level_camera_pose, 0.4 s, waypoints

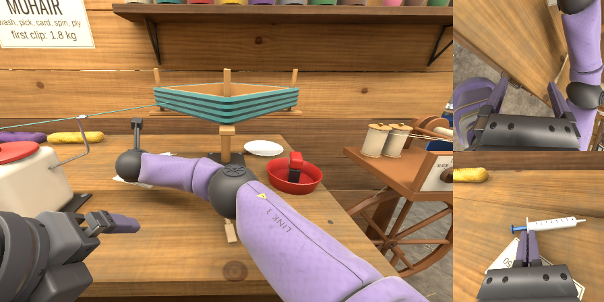R -250 249 479, -34 38 86, 93 0 37, 2. L -145 198 148, 12 74 66, 68 -54 49, 68. Head -46 24. Camera 271, 0 41 91, 100 0 0
R438562370466538586593500537002 L464549287512574566568446549068 E500500

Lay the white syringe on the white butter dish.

R439562369468538587594501535000
